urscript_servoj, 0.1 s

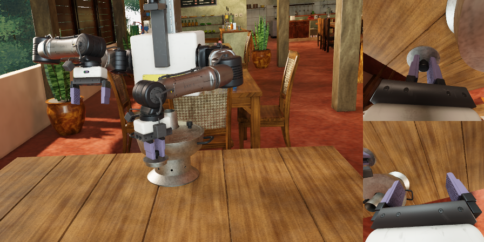R joints 105 25 -94 91 88 -84 64, 594 -80 289, 31 1 -95, 3 -100 -1, 94. L joints 90 19 -93 56 91 -87 -92, 683 160 154, 1 1 -100, -78 62 0, 20. Torso joints 284. Base. Camera 1611 530 526, -92 -28 -27, -27 96 -7
servoj([1.8390, 0.4422, -1.6416, 1.5928, 1.5354, -1.4691, 1.1257]) # right
rq_move(1) # right
servoj([1.5723, 0.3392, -1.6245, 0.9846, 1.5942, -1.5262, -1.5974]) # left
rq_move(199) # left
set_torso([0.284])
set_base([0.000, 0.000, 0.0000])

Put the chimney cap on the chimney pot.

servoj([1.8400, 0.4419, -1.6410, 1.5922, 1.5365, -1.4708, 1.1255]) # right
servoj([1.6410, 0.3712, -1.5846, 1.0599, 1.6171, -1.6149, -1.5539]) # left
rq_move(255) # left
set_base([0.000, 0.000, 0.0001])
